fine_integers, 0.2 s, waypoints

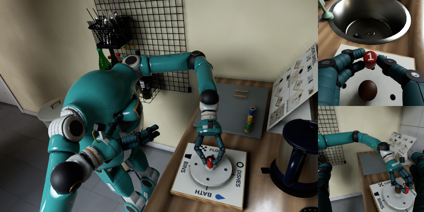R 344 -218 353, 22 97 -7, 98 -22 4, 126, tips 0 -75 146, 12 74 147, -12 74 147. L 534 -105 129, 22 -78 -59, -96 -27 0, 16, tips 0 16 145, 12 -17 146, -12 -17 146. Base. Camera 686 -606 777, -43 68 -59, 89 44 -15
34371,-21760,35306,-14126,-11795,-13566,12610,0,-7491,14558,1151,7364,14674,-1151,7364,14673,53388,-10478,12950,19118,-14428,9719,1593,0,1613,14528,1152,-1698,14629,-1151,-1682,14620,0,0,0

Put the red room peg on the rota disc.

34369,-21731,35303,-14120,-11791,-13566,12610,0,-7487,14560,1151,7360,14675,-1151,7360,14675,53073,-11937,9650,18724,-14783,9517,105,0,916,14296,1151,-1123,14445,-1152,-1109,14434,20,-1,0
